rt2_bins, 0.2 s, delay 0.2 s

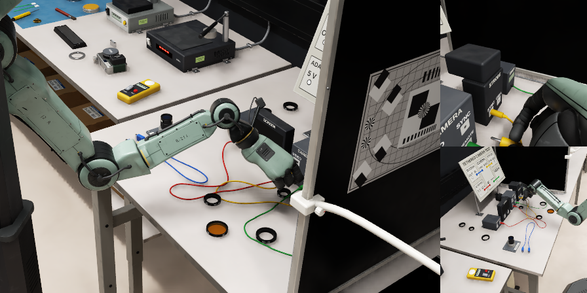R 328 -658 78, 38 -32 -87, -65 -76 -1, 0, tips 22 43 129, 26 66 131, 8 54 76, -14 51 68. Base. Camera -1091 -648 1098, 83 10 -55, 15 -99 5

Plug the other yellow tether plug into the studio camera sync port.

0 129 127 127 128 129 127 255 128 128 128 128 129 128 128 128 128 128 128 128 128 128 128
